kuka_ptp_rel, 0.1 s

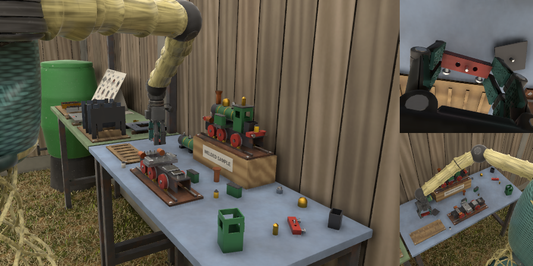R joints 92 -6 53 65 -71 -58 -90, 788 229 63, 0 0 -100, -41 -91 -1, 72. Torso joints 792. Base. Camera -166 -903 484, 71 65 -26, 68 -73 2

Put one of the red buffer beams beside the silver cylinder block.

PTP_REL {A1 1.05, A2 0.67, A3 -0.61, A4 2.15, A5 0.30, A6 0.91, A7 4.71}
GRIP(60.8)
